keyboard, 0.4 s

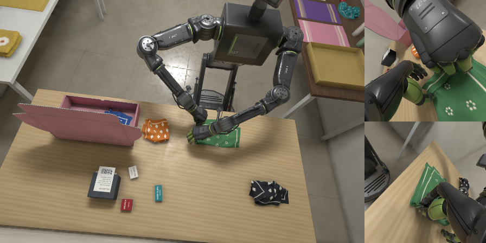R 194 1040 499, -3 99 -13, 100 2 -9, 0, tips 16 34 125, 22 49 125, 6 49 126, -12 47 122, -28 49 109. L 185 1037 390, 0 99 -12, 100 -1 -9, 50, tips 15 -14 125, 21 -79 126, 4 -79 125, -13 -80 121, -28 -82 109. Base. Camera 1082, 9 90 42, 100 -10 0

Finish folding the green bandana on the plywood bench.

L> d2 r23 w1
